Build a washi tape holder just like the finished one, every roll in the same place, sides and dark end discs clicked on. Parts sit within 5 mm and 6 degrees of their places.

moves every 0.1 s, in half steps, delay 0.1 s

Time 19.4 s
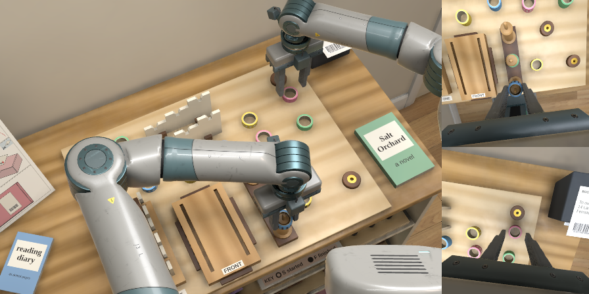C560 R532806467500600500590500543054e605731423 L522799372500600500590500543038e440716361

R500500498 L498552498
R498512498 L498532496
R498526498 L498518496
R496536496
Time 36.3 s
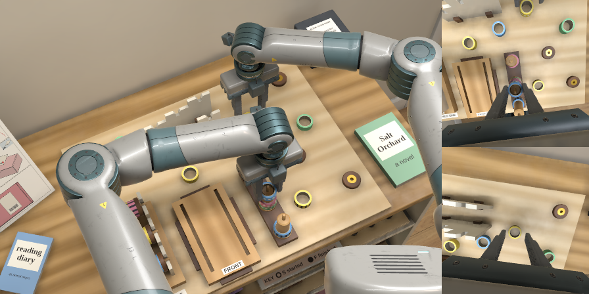C560 R505806448500600500591501542053e587732423 L514798389500600500590500543039e436718359

L500520496500500500515
hold
hold
hold
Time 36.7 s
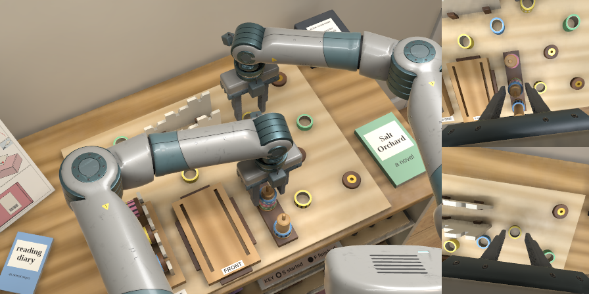C560 R505806448500600500591501543053e587732423 L514802389500600500590500543054e436722359

R500500498 L500496498
R498512496 L500482498
R498526496500498498500 L498464500e498476498
R499536494 L488434503e489452491
R498538496 L473412510e479446484
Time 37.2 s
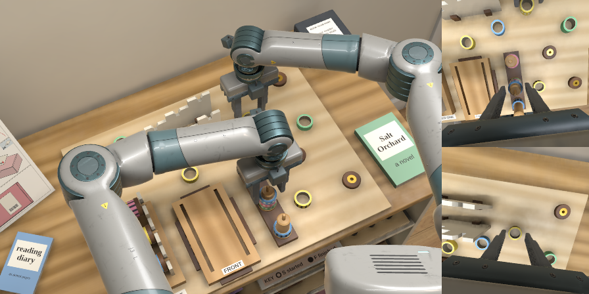C560 R505809448500600500590500543053e586733423 L514798390500600500590500543054e436720359

R500530496 L448406522e468444475
R500518498 L425416532e453460466
R500508498 L404440542e445476461
R498502498502500500483 L394462547e445492461
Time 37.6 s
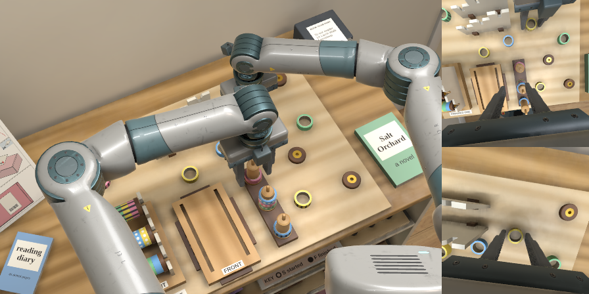C560 R505814448500600500590500543053e585736422 L504783394500600500590500543054e431710355

L387482551e449502464
R500498498 L385494552e453510466
L385506552e460514471
R500496498 L385514552
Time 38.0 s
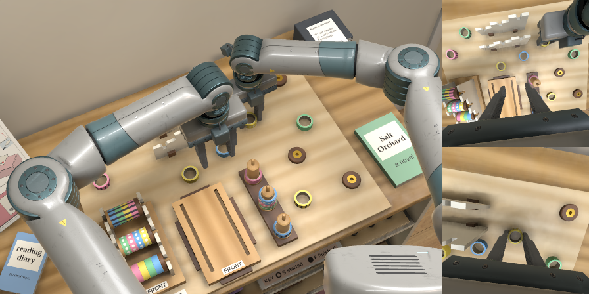C560 R505815448500600500590500543039e586736422 L484780404500600500590500543054e421709348

R500482498500500500497 L387522551
R501464494 L387526551
R504436476e510462503 L389532551
R508418455 L391534551
